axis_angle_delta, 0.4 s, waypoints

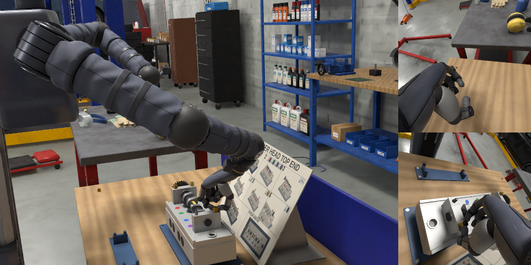R 471 -109 923, 0 -1 -100, -68 74 -1, 2, tips 17 34 105, 19 59 106, 6 43 69, -10 41 62, -21 40 56. L 413 364 1093, 36 14 -92, 54 -84 8, 12, tips 17 -28 106, 17 -66 108, 6 -44 74, -10 -40 66, -21 -39 59. Base. Camera 54 -1274 1452, 30 92 -23, 95 -32 -5

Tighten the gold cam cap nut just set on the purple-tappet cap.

right position: 0.0 -0.2 0.0; rotation: 0.00 -0.01 -1.00 44.9; gripper: 0.0; thumb: 0.2 0.8 -0.3; index: 0.1 -0.7 -0.2; middle: 0.0 0.0 -0.4; ring: 0.0 0.1 -0.4; little: 0.0 0.1 -0.3
left position: -0.1 0.0 0.1; rotation: 0.01 -0.99 0.14 0.1; gripper: 1.2; thumb: 0.0 0.1 0.0; index: 0.0 -0.1 0.0; middle: 0.0 0.0 -0.1; ring: 0.0 0.0 0.0; little: 0.1 0.0 -0.2
base: 0.0 0.0 0.0
